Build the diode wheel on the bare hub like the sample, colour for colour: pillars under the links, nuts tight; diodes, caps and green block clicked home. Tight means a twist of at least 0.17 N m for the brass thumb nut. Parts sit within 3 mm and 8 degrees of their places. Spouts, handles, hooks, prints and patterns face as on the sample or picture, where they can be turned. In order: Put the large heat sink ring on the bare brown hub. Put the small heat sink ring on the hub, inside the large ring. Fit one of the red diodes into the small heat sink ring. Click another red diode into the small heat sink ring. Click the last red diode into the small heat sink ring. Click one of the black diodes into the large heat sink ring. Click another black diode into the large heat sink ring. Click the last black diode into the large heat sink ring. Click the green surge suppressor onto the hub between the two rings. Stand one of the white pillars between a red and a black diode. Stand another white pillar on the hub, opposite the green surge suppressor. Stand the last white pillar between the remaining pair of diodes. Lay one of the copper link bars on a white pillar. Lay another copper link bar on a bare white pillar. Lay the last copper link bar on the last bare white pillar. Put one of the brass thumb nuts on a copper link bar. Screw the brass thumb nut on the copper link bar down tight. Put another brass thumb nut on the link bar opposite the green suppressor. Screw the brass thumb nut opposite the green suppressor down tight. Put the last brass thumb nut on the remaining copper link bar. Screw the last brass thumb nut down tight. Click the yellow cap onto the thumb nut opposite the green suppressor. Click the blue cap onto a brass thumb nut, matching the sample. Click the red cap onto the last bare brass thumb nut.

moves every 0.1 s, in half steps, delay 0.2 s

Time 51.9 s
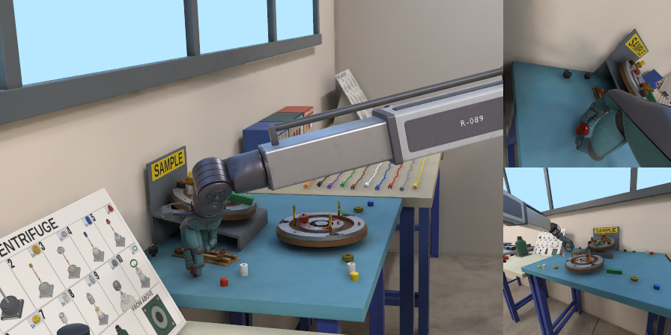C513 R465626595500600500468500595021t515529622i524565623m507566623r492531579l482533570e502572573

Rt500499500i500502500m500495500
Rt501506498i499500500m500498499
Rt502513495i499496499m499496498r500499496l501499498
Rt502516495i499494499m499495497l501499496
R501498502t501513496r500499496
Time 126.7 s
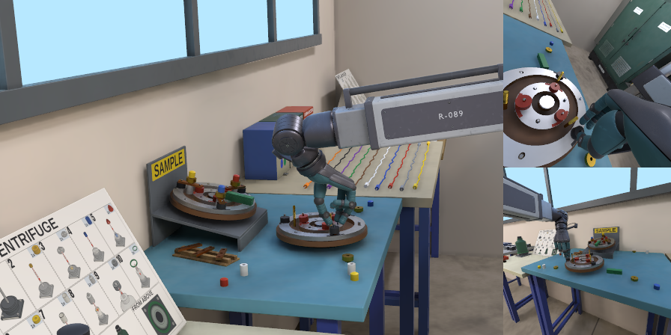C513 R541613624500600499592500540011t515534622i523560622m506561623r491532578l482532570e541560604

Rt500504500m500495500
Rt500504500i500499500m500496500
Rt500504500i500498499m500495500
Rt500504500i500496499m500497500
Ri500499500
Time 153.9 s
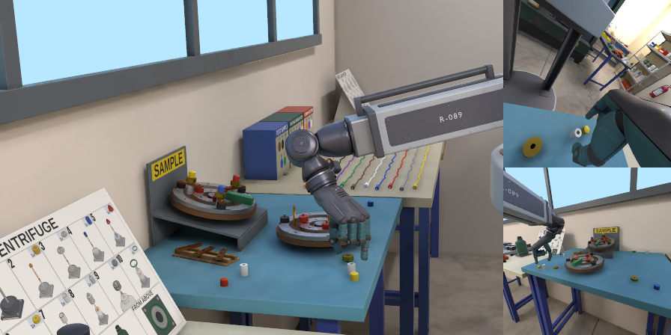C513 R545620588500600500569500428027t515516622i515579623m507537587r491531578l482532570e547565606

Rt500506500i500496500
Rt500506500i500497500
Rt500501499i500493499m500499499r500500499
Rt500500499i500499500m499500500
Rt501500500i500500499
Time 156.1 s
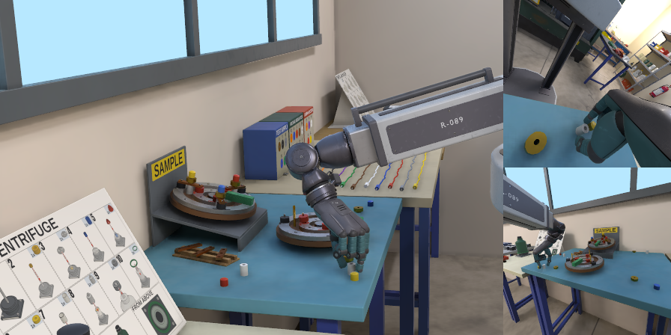C513 R544627588500600499569500428010t515527622i515567623m507536586r492531578l482532570e547571606

Rt500505500
Rt500504500i500498500
Rt500504500
Rt500504500i500498500
Rt500504500i500496500
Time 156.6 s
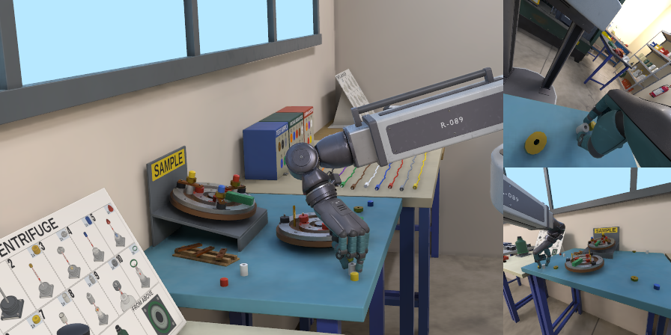C513 R544627588500600499569500428001t515535622i515566623m507536586r492531578l482532570e547571606

Rt500499500i500499500
Rt501503498i501496499r500500499
Rt501509496i501491498m500499496r500499496l501499497
Rt502512495i502488497m500498496l501499496
R500498500t501511496m500498496r500499496l502499496
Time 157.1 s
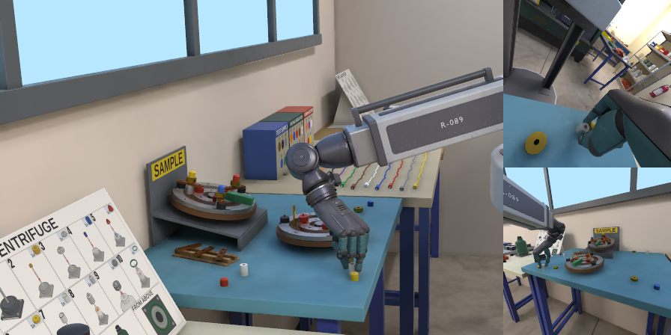C513 R544627588500600499569500428000t515536622i515564622m507536586r492531578l482532570e547571606

R500494500m500498496r500499496l502500496
R499484503m500498496r500499496l501500496
R499474504i501490498m500499496r500499496l501499496
R500462513500502500500m500499496r500499496l500499496
R500450525500506500500m500499496r500499496l501500496
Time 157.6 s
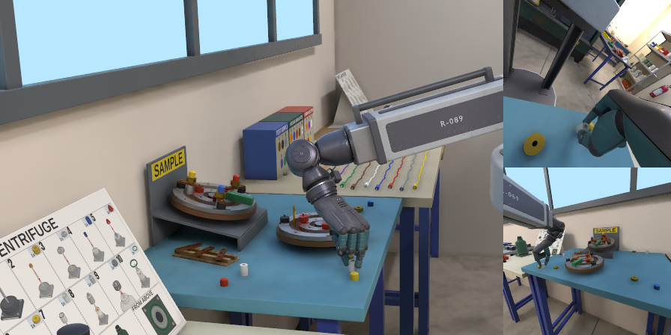C513 R544624588500600499569500428000t515538621i516563622m507533580r492529572l483531563e547570606

R500446546500510500500m500499496r500499496
R501450569500514500500m500499496r500499496l500500498
R502456592499520498500
R504466608499524498500m500500497r500500497l500500499
R505476618500524500500
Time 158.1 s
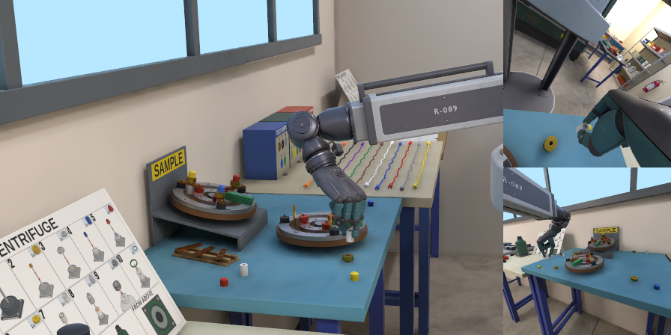C513 R545611600499600499562500422000t515538621i516563622m507532574r492528567l483531558e549559615

R506484622502526499500
R507490624502526499500i502489497m500500498r500501498
R505496625502526499500
R503498613502524499500
R504500596502520499500
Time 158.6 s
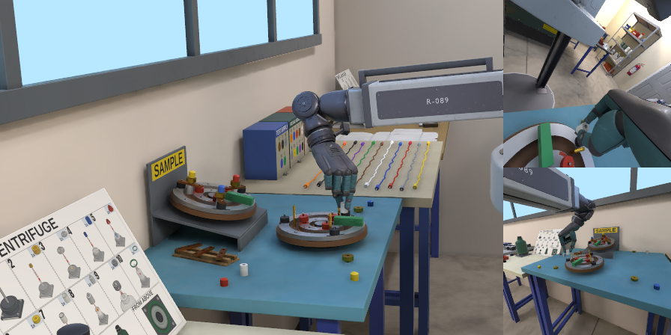C513 R546606632499600498541499409000t515538621i516563622m507532571r492528565l483531556e554554643

R504502577502516499500
R500502559502512499500
R499500542502508499500
R500500527502506499500
R499502517
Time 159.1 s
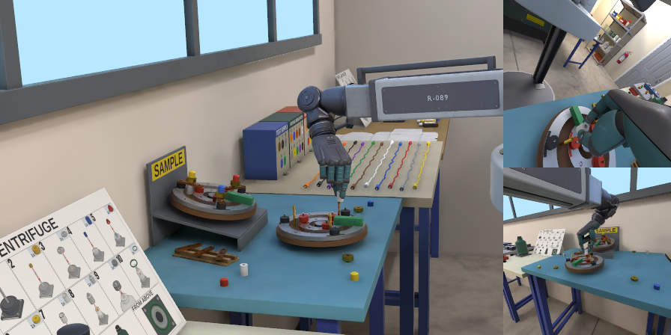C513 R547605654499600498526499404000t515538621i516563622m507532570r493529564l483531556e557554665

R499502509
R497500505
hold
R498500501500502500500
hold
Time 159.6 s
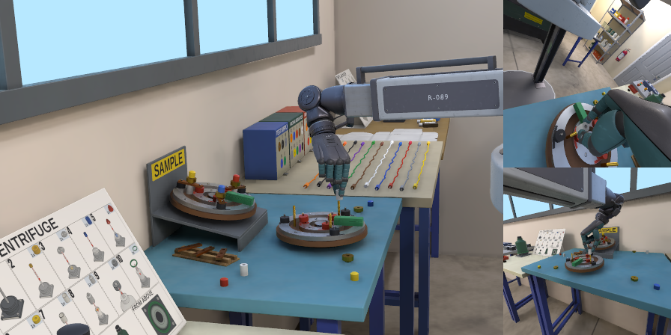C513 R547605657499600499524499403000t515538621i516563622m507532570r493529564l483531556e557554669

hold
hold
R497502503497500499500
R496506506495500497500
R497508505
R499510503
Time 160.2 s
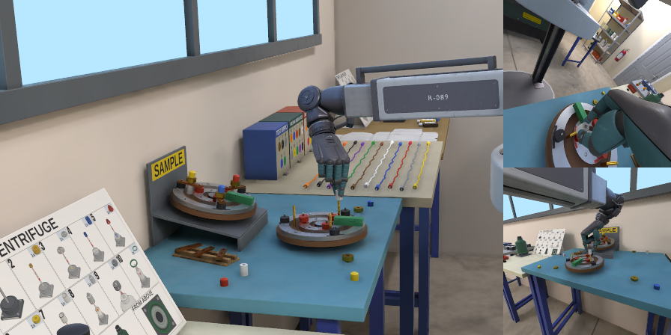C513 R547606657500600498523498403000t515538621i516563622m507532570r493529564l483531556e557554669

R500512500
R498516501
R498526501
R498534501
R499538503
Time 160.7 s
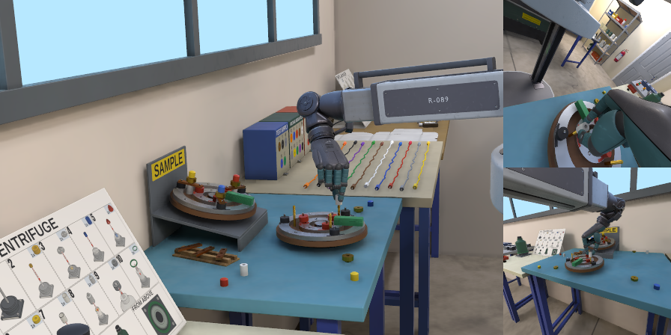C513 R547609657500600497523497403000t515538621i516563622m507532570r493529564l483531556e556557670

R499536503
R500526500
R500516500
R498510501
hold
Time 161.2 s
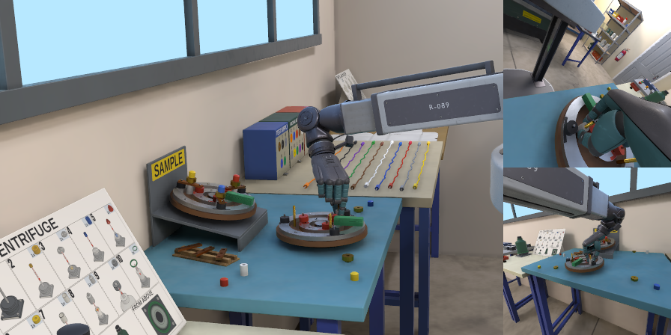C513 R547618657500600497523497403000t515538621i516563622m507532570r493529564l483531556e556565670

R498502501
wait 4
Rt500505498i500495499
Rt501500500i500501500r500500501
Rt500499500r500500501
Rr500500499
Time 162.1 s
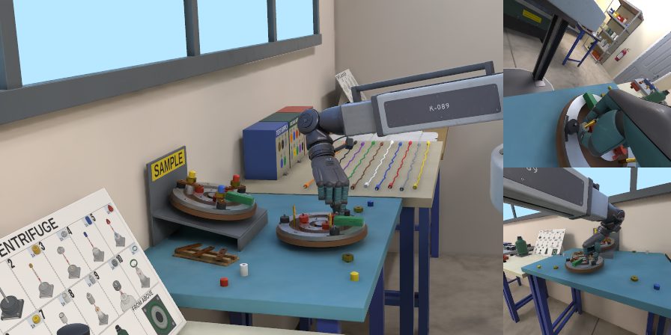C513 R547619657500600497523497403000t515538621i516563622m507532570r493529564l483531556e556566670

Rt500499500i500501500r500500499
Rt500499500
Rt500498500i500502500
Rm500500501r500500501
R498496501t500495500i500502500m500500503r499500503l500499504
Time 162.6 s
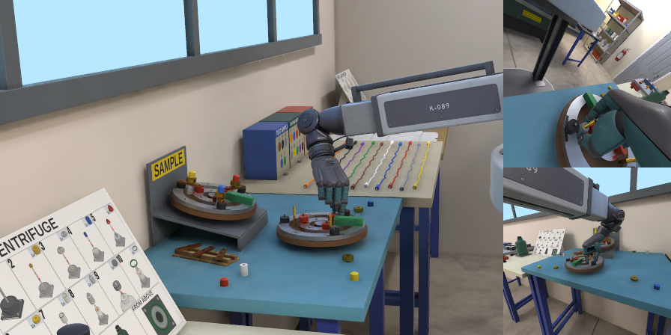C513 R547619657500600497523497403000t516536622i516566622m507532570r493529565l483531557e556566670

R498490501
R495480497t500495500m500502505r499501505l500499504
R488470489499504498500t499496500i499501500m500501506r500501506l500501507
R476468476500510500500t500497500r500502506
R462472460500516500500i499500500m500500507r499502505
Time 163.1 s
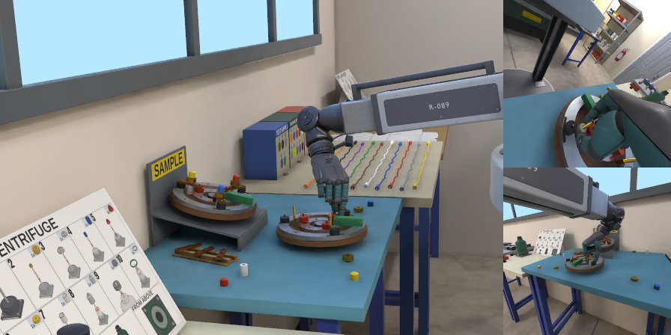C513 R547618657500600497523497403004t515531622i516568622m507532573r492529568l483530560e556564670

R445476442500524500500m500501506r499501503l500501503
R430484426500530500500r500501503
R423492418500534500500m499501503l500501503
R420498415501536502500m499501503l500501504
R420500415501536502500m500501502
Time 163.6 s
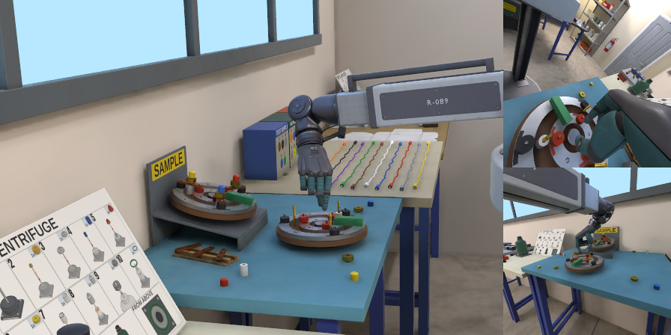C513 R537610646500600498509498400008t515528622i515568622m507534582r491531576l483531567e550558660

R420500415499536503500m500501502
R420500415499534503500m500502501
R420500415501534502500m500501501
R420504415501536502500m500501501
R420510416499536503500
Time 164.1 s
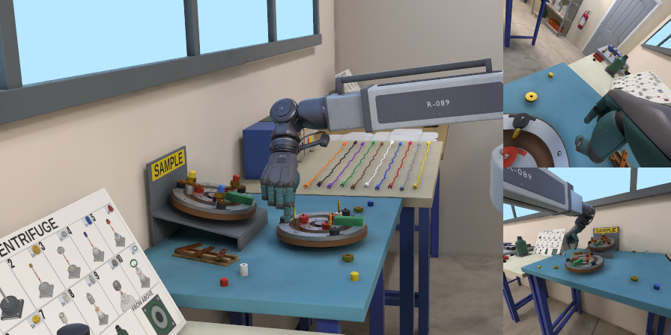C513 R513609620500600499473499404009t515528622i515568622m506535586r492532579l482532570e540557640

R427516423499532503500
R440524438501526502500
R459530457501520502500
R473534475499512503500l500501500
R486530488499506503500
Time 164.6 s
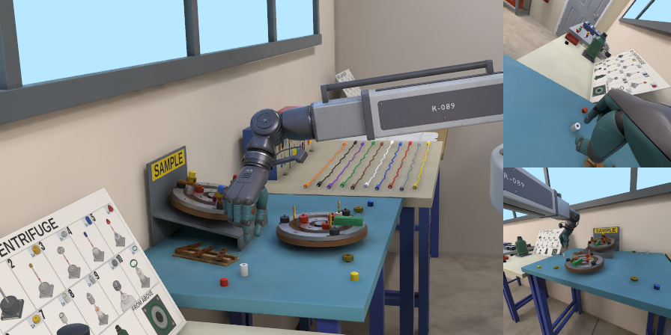C513 R494613598501600500446500416009t515528622i515568622m506536587r492532579l482532570e530560620

R494522496
R498516501
R499508503500500500500
R499504503
hold
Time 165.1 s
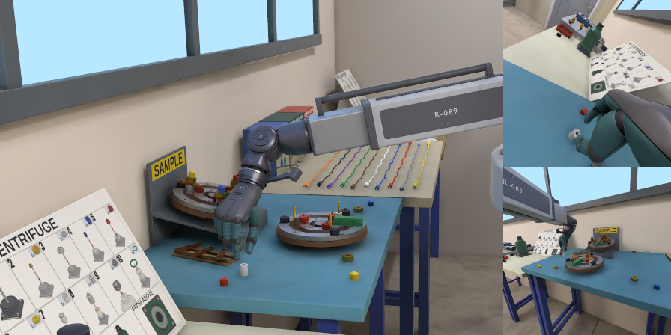C513 R490620594500600499441499419009t515528622i515568622m506536587r492532579l482532570e528566616

hold
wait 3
R501506502
R501512502
R501518502
R501522502
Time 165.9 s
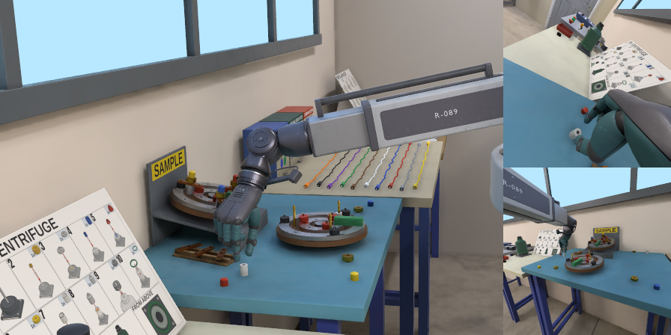C513 R490620594500600500441499419009t515528622i515568622m506536587r492532579l482533570e528567616

R499520503
R499516503
R501510502
R501506502
hold
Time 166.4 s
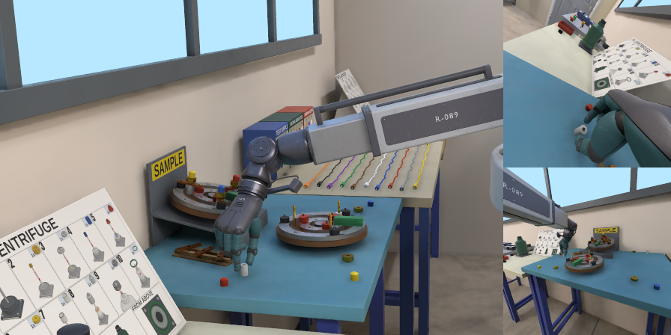C513 R490626594500600500441499419009t515528622i515568622m506536587r492532579l482533570e528571617

hold
hold
Rt500502501i500501501
Rt500504500i500500501
Rt500504500i500498500
Rt500505500i501494500
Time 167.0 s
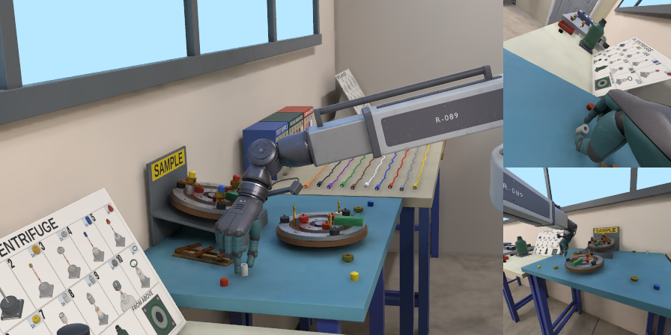C513 R490626594500600500441499419009t515529622i515569623m506536587r492532579l482533570e528572616

hold
Rt499504500
Rt499504500i500496499
Rt500504500i500495499
Rt501502499i500497500m500500499
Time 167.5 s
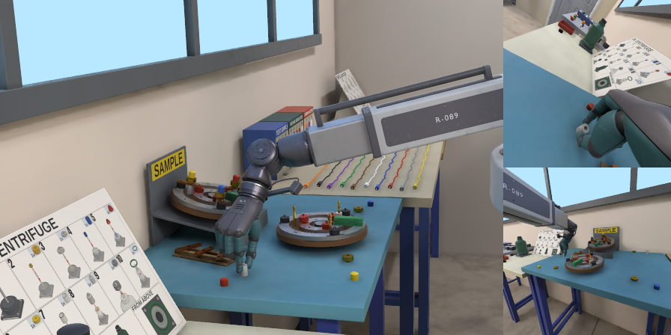C513 R490626594500600500441499419001t515534622i516564622m506536587r492532579l482533570e528572616

Rt501507497i501493499m500499497r500499496l501499498
Rt502511495i502488497m500498496l501499496
Rm500498496r500499496
R499498503t501512496i502488497m500498496r500499496l501499496
R499494503t501510497i501490498m500498496r500499496l501499496
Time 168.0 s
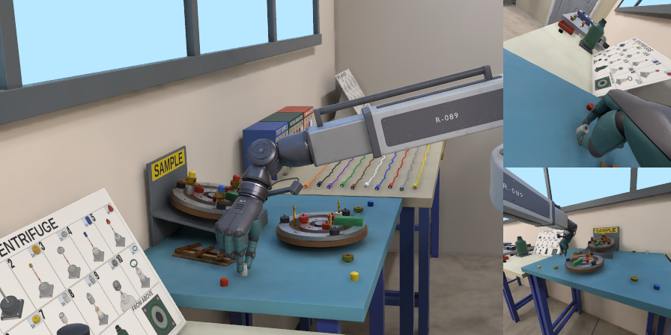C513 R490626594500600500441499419000t515536622i516561622m506535584r492531576l483532567e528572616

R499486503t501507498i501494499m500499496r500499496l501500496
R501476502t501505499i501495499m500499496r500499496l501500497
R505464509t501506498m500500497r500499496
R509450520i500496499m500500497
R518446536m500500499r500500498l500500501
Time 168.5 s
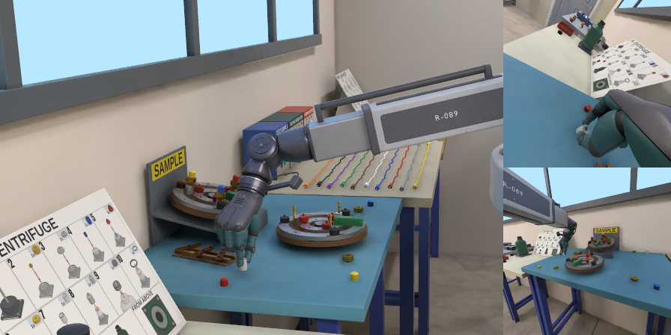C513 R490622594500600500441499419000t515535622i517561622m507533577r492529570l483531561e528569617

R529448556
R539456574t501508498i500494499
R547466588t501509497i501493498m500500499r499500497l501500500
R550474597t501510496i501492498m500500497l501500498
R554482600t502511496i502490498m500500496r500500496
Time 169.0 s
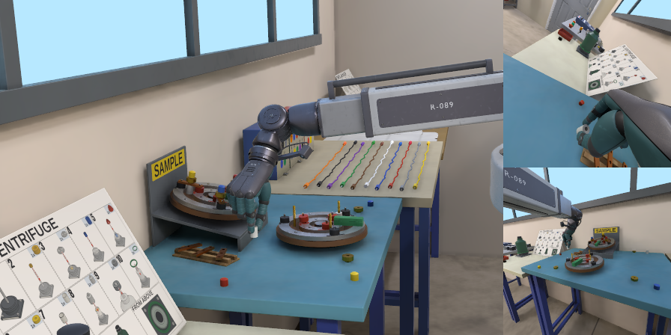C513 R498609608499600499441499419000t515535622i516561622m507533576r492529569l483531561e535558626

R554490602t502511496i502488497m500500496r500500496l500500498
R554494602i502487497r500500496
R549496593t501511496m500500498
R540500579l501501500
R531502564
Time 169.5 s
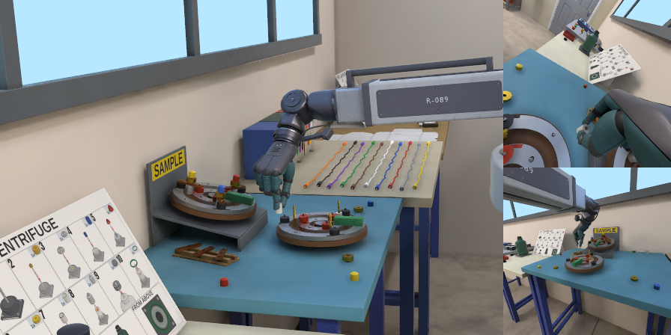C513 R512605635499600499441498419000t515536622i516561622m507533571r492529565l483530557e548554648

R524502547
R517500534
R509500522t501509497i500494499
R505500515t501506498i500497499m500500501l501500502
Rm500500503r500500501l501500503
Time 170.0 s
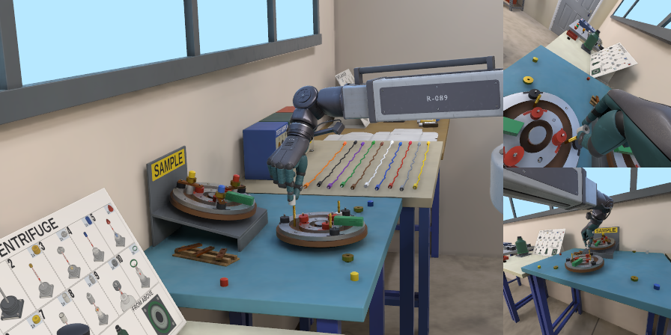C513 R520605649499600499441499419000t515535622i516560622m507533570r492529564l483531557e554554660

R501500504m500500504r500500502l501500504
Rm500500504
hold
Rm500500502r499500500l500500503
hold
hold
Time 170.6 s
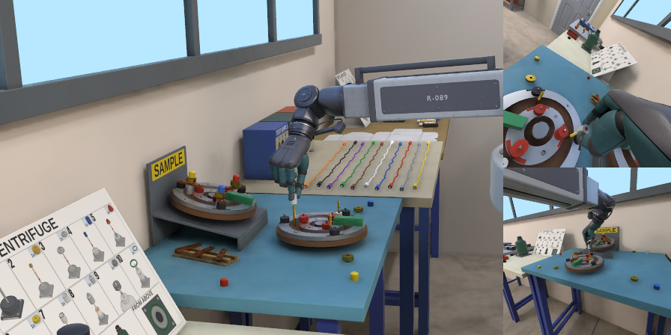C513 R521605650499600500441499419000t515535622i516561622m507533576r492529568l483531561e555554662

R498504501501500502500
R500508500
R500510500
R500510500
R498512501
R498516501
